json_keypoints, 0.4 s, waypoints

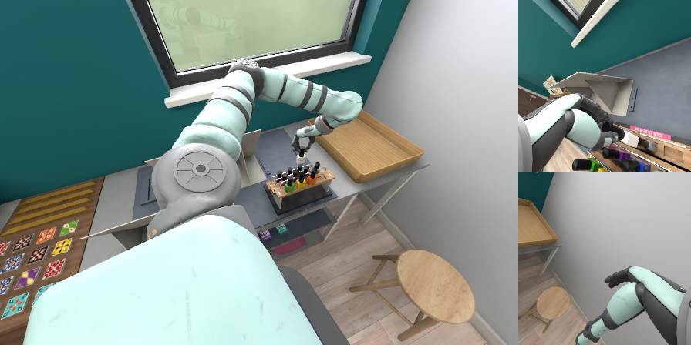R 495 -199 558, 0 0 -100, 100 0 0, 81, tips 13 -10 103, 18 89 104, 3 90 105. L 429 420 222, -2 -2 -100, 70 -72 0, 12, tips 13 -26 105, 19 -51 106, 3 -50 105. Base. Head 60 48. Camera 67 69 669, 28 58 -76, 86 -50 -6
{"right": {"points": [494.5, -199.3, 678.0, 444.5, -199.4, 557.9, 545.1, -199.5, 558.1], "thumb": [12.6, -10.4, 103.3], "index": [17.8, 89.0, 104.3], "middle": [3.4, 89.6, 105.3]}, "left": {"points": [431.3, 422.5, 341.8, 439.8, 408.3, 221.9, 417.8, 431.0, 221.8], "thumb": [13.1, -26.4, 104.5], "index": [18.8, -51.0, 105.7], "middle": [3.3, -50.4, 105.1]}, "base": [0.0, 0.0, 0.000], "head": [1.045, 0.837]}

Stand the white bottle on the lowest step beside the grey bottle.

{"right": {"points": [494.8, -199.8, 678.0, 444.3, -199.8, 558.1, 544.9, -199.8, 557.9]}, "left": {"points": [477.9, 410.2, 276.1, 483.6, 400.1, 156.2, 469.7, 414.5, 156.0], "thumb": [14.6, -40.6, 100.3], "index": [17.6, -40.4, 102.1], "middle": [2.8, -46.1, 103.4]}, "base": [0.6, -0.3, 0.000], "head": [1.043, 0.836]}
